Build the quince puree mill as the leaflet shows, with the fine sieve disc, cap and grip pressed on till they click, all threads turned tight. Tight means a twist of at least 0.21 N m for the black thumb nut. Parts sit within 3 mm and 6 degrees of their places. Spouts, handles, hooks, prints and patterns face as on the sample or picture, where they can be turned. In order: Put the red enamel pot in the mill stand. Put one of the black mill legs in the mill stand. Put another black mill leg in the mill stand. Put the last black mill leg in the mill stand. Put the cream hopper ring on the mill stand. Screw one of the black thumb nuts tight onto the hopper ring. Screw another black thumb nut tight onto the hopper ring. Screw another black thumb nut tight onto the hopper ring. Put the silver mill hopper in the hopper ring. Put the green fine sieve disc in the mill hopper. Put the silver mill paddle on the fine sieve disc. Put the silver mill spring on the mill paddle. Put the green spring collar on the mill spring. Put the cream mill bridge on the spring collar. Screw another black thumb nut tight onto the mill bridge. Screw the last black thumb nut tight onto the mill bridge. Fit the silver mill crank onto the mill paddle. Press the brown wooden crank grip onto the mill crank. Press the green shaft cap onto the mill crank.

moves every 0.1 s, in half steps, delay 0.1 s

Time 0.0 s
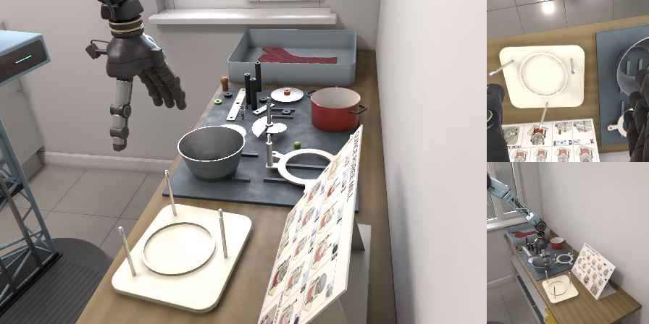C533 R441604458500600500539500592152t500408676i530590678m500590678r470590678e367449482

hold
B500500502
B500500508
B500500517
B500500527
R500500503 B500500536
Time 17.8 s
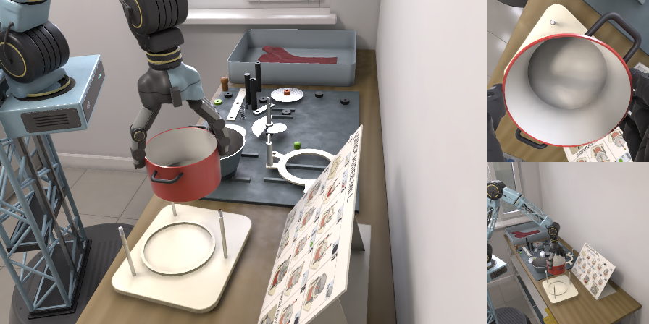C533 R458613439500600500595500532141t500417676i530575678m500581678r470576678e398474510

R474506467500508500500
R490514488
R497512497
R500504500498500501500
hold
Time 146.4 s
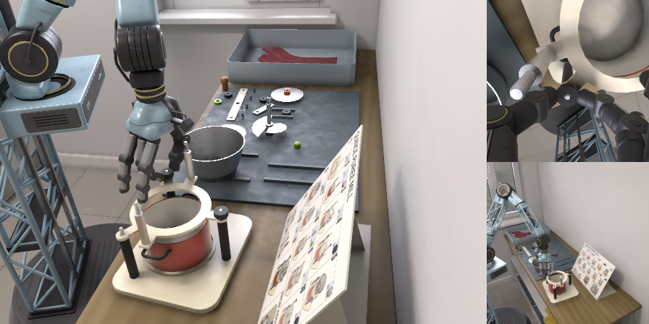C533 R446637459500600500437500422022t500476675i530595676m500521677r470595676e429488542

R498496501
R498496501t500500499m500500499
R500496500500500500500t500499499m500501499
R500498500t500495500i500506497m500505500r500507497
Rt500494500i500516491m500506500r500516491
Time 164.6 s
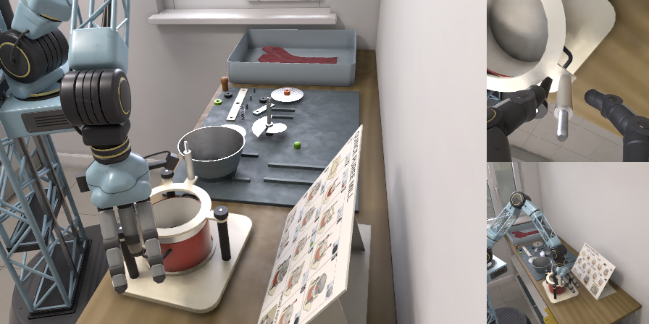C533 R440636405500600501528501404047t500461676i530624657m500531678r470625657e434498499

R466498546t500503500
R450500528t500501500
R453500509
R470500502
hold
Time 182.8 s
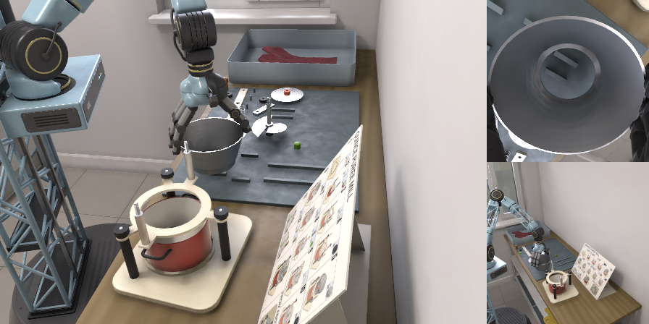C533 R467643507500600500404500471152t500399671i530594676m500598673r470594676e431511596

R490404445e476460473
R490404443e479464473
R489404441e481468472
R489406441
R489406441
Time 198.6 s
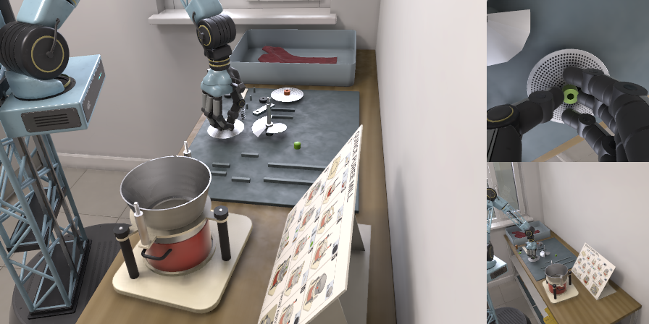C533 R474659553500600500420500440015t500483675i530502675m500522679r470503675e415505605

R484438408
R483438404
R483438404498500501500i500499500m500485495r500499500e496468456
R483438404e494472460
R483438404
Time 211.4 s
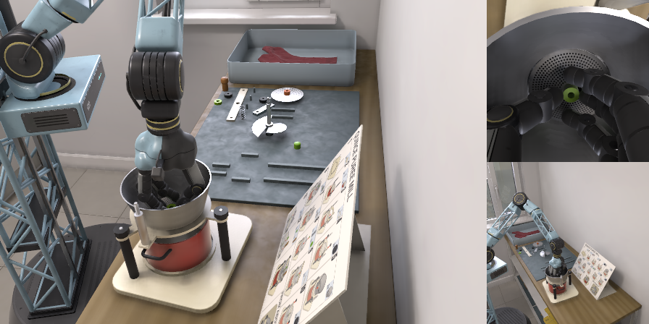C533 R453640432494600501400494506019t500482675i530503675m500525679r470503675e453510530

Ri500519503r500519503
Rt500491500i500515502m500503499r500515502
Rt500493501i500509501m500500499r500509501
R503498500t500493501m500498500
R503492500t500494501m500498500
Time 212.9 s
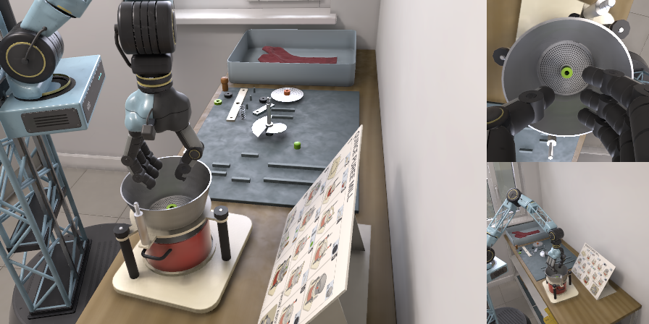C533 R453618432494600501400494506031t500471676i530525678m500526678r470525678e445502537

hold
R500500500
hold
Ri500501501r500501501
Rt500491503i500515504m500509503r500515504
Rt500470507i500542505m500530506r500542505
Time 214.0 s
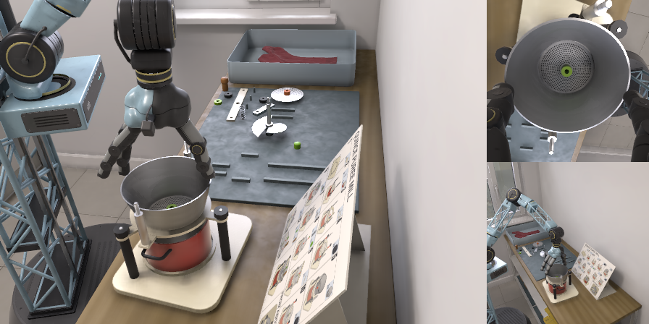C533 R453617432494600501400494506148t500415679i530617663m500586680r470617663e445501537

hold
R500498500t500497499m500501500
R500488500
R501478504500498500500t500502500m500498500
R507466518500496500500t500506500m500494500
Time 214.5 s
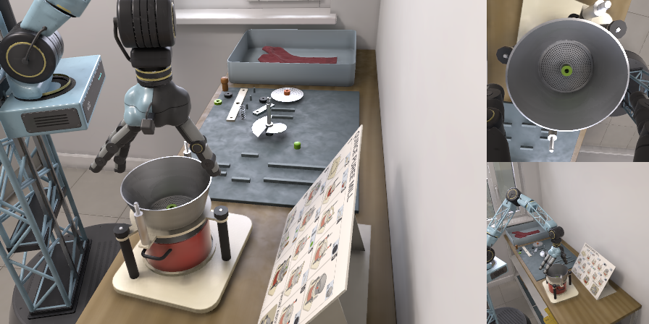C533 R453616432494600501400494506152t500407676i530624657m500591678r470624657e444501537

R517462535500494500500t500508500m500491500
R529474564500490500500t500510499m500490500
R538488586502486499500t500510499m500489500
R545498601502482499500t500509499m500489500
R548498604502480499500t500507500m500489500e466486577
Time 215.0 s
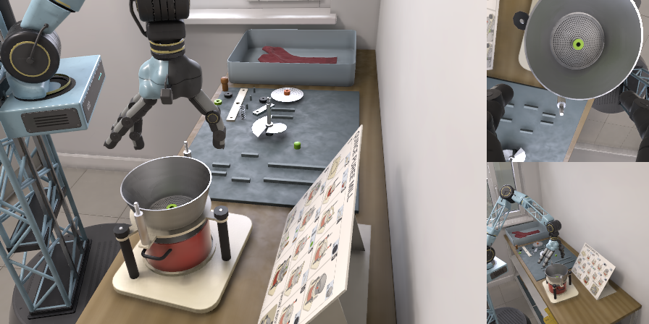C533 R460610447494600501400494498133t500420676i530625657m500576678r470625657e438496548

R548502607502482499500t500506500m500489500e468490576
R548508607502482499500t500506500m500489500e468494570
R546516605502482499500t500507500m500489500
R548522604502482499500t500508500m500489500
R548524604502482499500t500508500m500489500
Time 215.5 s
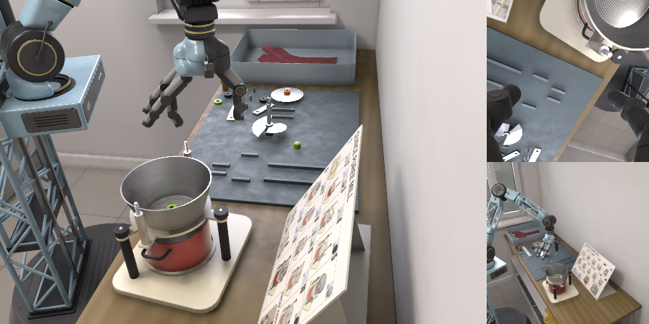C533 R472612474495600500402495481107t500429676i530625657m500560678r470625657e429494567

R548526604503482497500t500509500m500489500
R546526605503482497500t500509500m500488500
R545526604502482499500t500509500m500488500
R547524603500482497500t500509500m500488500e485512550
R548524604500482497500t500509500m500488500e485514547
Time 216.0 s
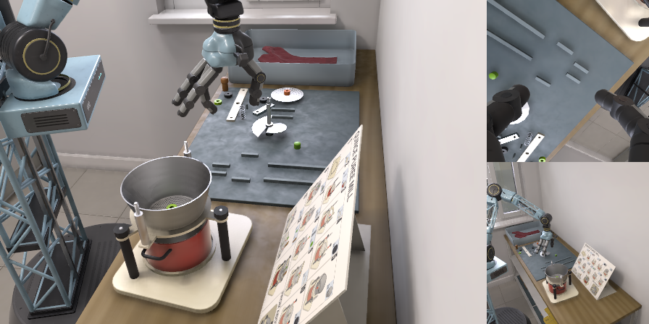C533 R484618502496600500406496465079t500440676i530625657m500543678r470625657e423495580

R548524604503482497500t500509500m500488500e487514543
R548526604503482497500t500509500m500488500
R547526603500482497500t500510500m500489500
R545526604500482497500t500511500m500494500
R547524603500482497500t500512500m500496500
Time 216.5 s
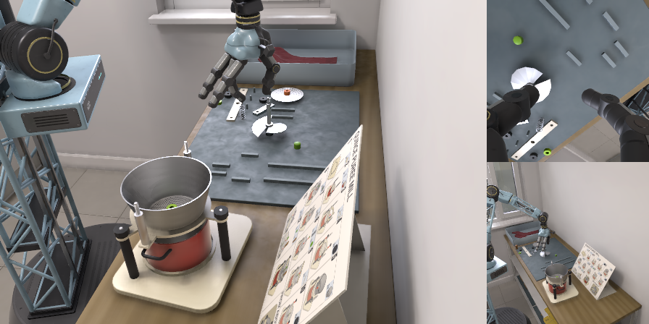C533 R497625529498600499413498450050t500453676i530625657m500527678r470625657e420499592

R546524598502482499500t500512500
R538522586503484497500t500513500
R529522567503488497500t500513499e501520526
R517522538502494499500t500503499i500499501m500496499r500499501e506518519
R509522519t500505498i500495504m500489497r500495504
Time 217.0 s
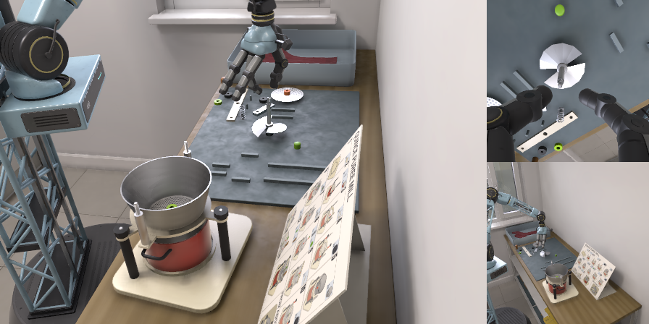C533 R506631550499600500421499439031t500470676i530624657m500524678r470625657e419505601

R503514503t500503500i500501500m500500499r500501500
Rt500503499i500501500m500498499r500501500
Rt500508499i500497503m500494498r500497503
Rt500502500i500500499m500504501r500501500
Rt500501501
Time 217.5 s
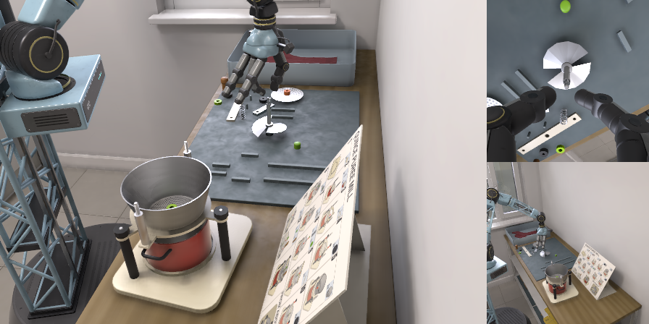C533 R507634552499600500421499439019t500475675i530622660m500517676r470622659e420507602

Rm500507502
R500502500i500503497
R500510500
R500522500i500503497
R500534500i500503497
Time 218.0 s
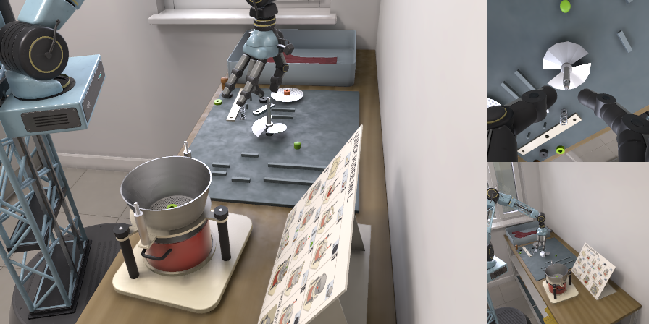C533 R507635552499600500421500439025t500474676i530618663m500523678r470625657e421507602

R500542500i500503497
R500544500
R500538500t500504500i500508493m500497500
R499526498t500505500m500495500
R499514498t500505500
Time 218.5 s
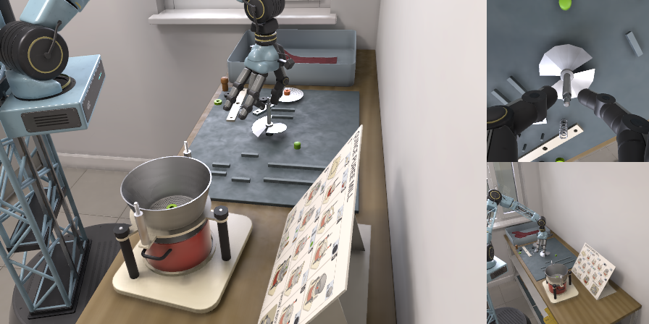C533 R507645552499600500421499439023t500475676i530618663m500522678r470625657e425511603

R500506500t500505500m500495500
Rt500505500m500495500
Rt500505500m500495500
Rt500505500m500495500
Rt500501500m500495500
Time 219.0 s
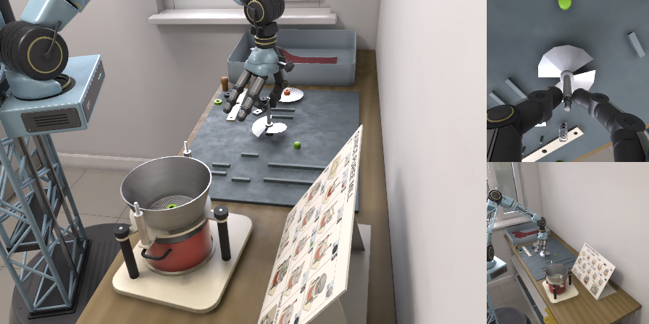C533 R507646552499600500421500439010t500482676i530621660m500515678r470625657e426512603

Rt500505498i500503498m500492497r500498502
Rt500511495i500499501m500484492r500493506
Rt500516493i500495504m500478489
Ri500492506r500492506
Rt500516493i500492506m500478490r500492506
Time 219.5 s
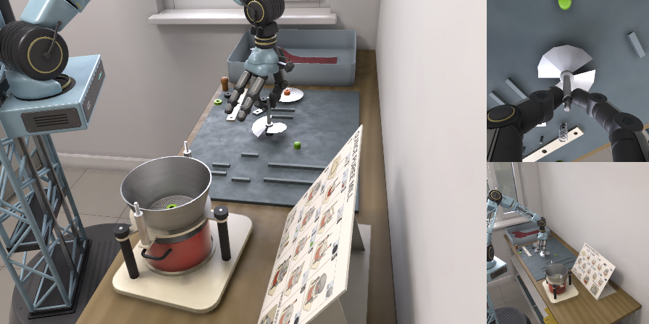C533 R507646552499600500421500439006t500483676i530619662m500513678r470619662e426512603

Ri500492506r500492506
Ri500492505r500492505
R500494500i500492505r500492505
R500484500i500493504r500492505
R497466497i500492504r500492505e483486502
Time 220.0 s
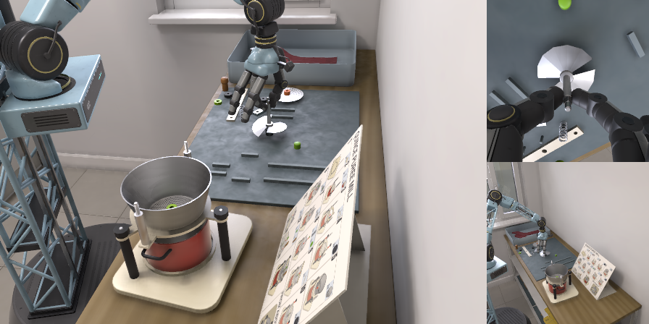C533 R507646552499600500421500439006t500484676i530607670m500513678r470607670e426512603

R495446491i500493504r500492505e476476497
R486434472i500493503r500493504e474466485
R477438446i500494503
R466444424500502500500
R459448413
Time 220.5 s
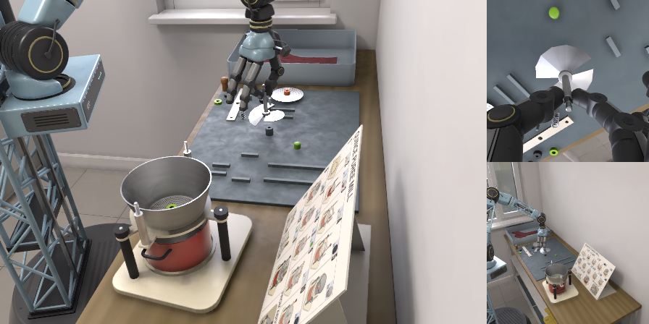C533 R504632544500600500421500439006t500484675i530597675m500513678r470598675e421505600

R455448409498502501500
R457448405
R457448405498504504500e490472461
R456448406e491474463
R457450408
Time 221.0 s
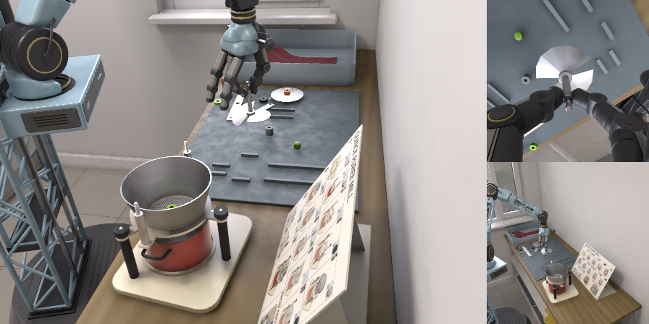C533 R492619520499600500419499441006t500484675i530595676m500513678r470597676e417494588

R457448408498502501500
R457448405498504501500
R458448406
R457450408498502501500
R457450408498502501500
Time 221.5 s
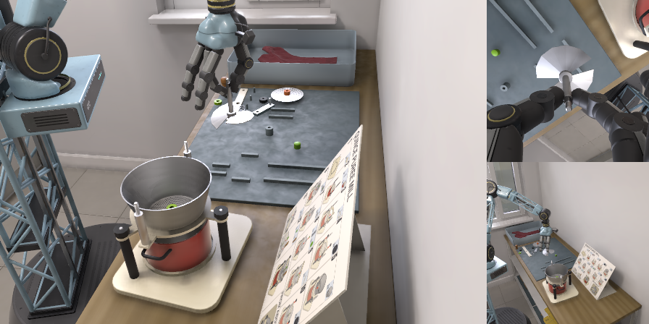C533 R481606496499600500418499443006t500484675i530595676m500513678r470597676e413486576

R457448408498504501500
R457448408e501490462
R456454403497502503500e507492459
R456464403498502504500
R454474402
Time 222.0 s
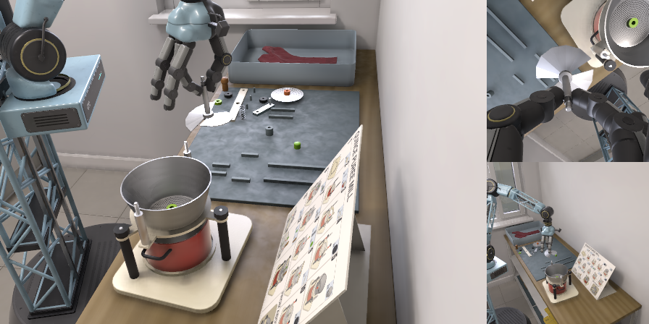C533 R470593472497600499417497444006t500484675i530595676m500513678r470597676e412482564

R454486402498504501500
R458496409
R460508418
R463522421498502501500
R460532418498504501500
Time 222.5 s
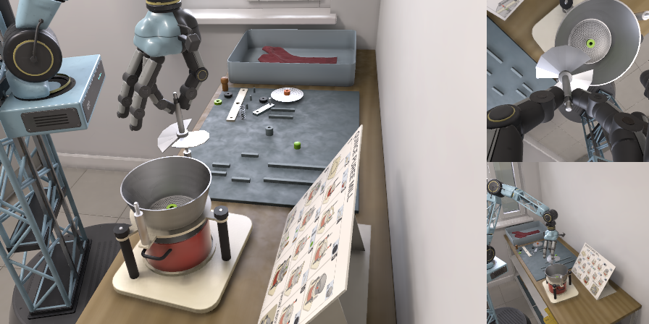C533 R459592448496600499416496446006t500484675i530595676m500513678r470597676e417481549

R464548422
R471568436
R482580460
R491582484e543532476
R497568497497502500500e535526488
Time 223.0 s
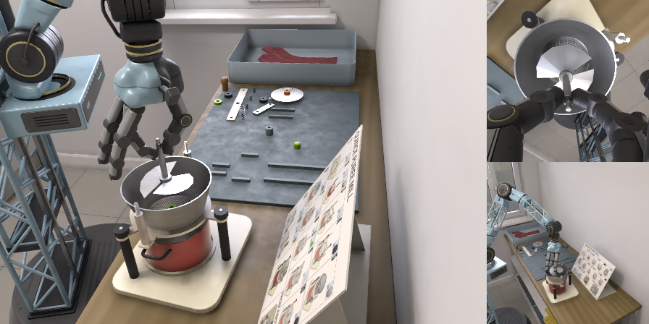C533 R451608432496600499415496447006t500484675i530595676m500513678r470597676e428487535

R500546503
R500522500
R498510501
R500502503
hold
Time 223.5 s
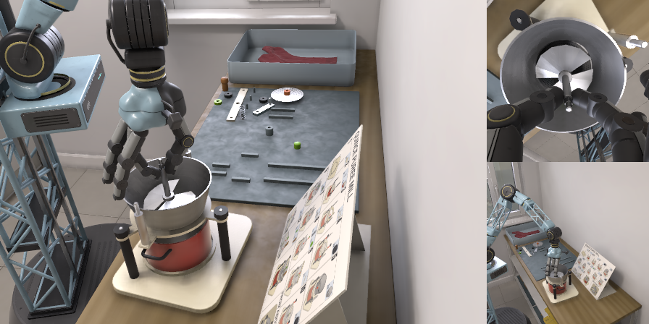C533 R451617432496600498415495448006t500484675i530595676m500513678r470597676e433491532

hold
R501500502t500514494i500499500m500477489r500499500
R503502503498502501500
R505506503498502504500
R504508502r500498500
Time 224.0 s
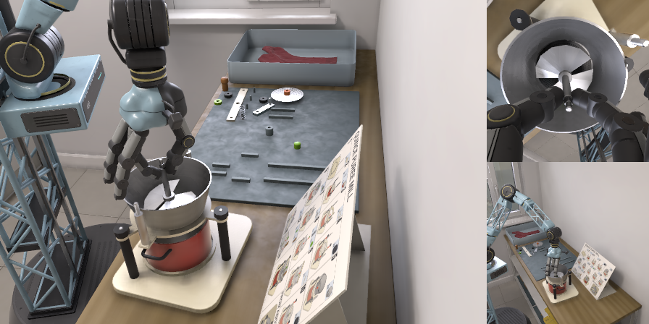C533 R451618432495600497414494449006t500484675i530594676m500513678r470596676e434491533

R501510502
R497510500
R498510501
R500510500
R499508498
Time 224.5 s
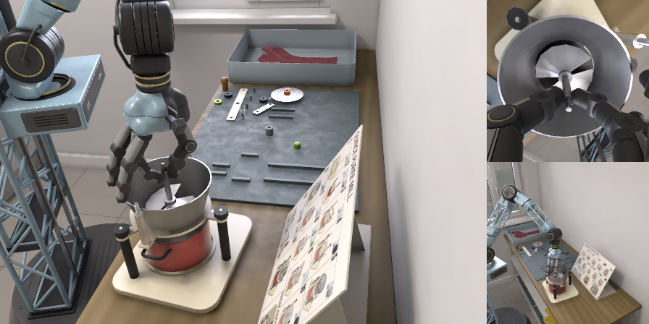C533 R452620433494600497414493449006t500484675i530594676m500513678r470594676e436493533

R499508498
R500506500
R498504501
R498500501
hold
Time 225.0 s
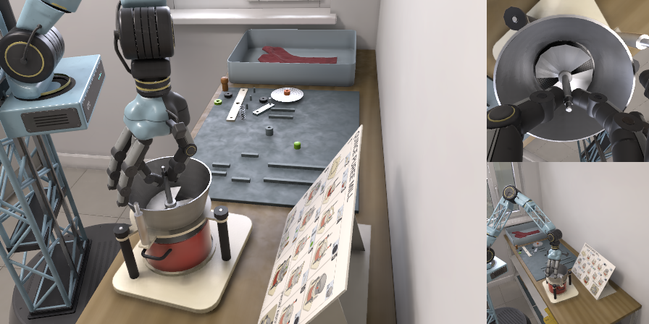C533 R451622433494600497414493449006t500484675i530594676m500513678r470594676e436494532

hold
R500498500
R499496498498502501500
R499498498
R500502500500500500500
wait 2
